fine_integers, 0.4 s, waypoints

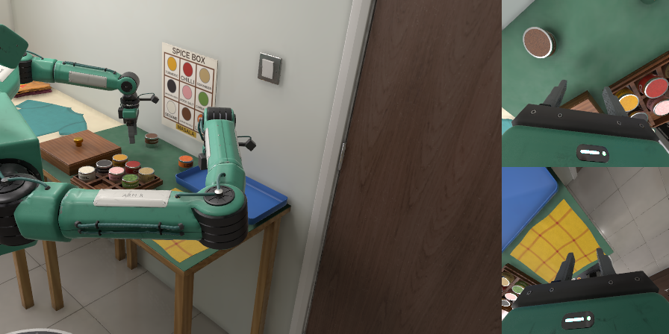R 567 -200 178, -1 0 -100, -27 -96 1, 44. L 594 414 88, 4 -4 -100, -48 -88 1, 72. Camera -32 -1078 814, 56 69 -46, 80 -59 10
56669,-19959,17761,31064,-4321,-69,4357,59422,41377,8778,30172,-7783,750,7155

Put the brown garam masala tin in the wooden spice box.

56679,-19966,17793,31067,-4322,-72,4357,69569,47071,7713,30152,-7803,1216,7155
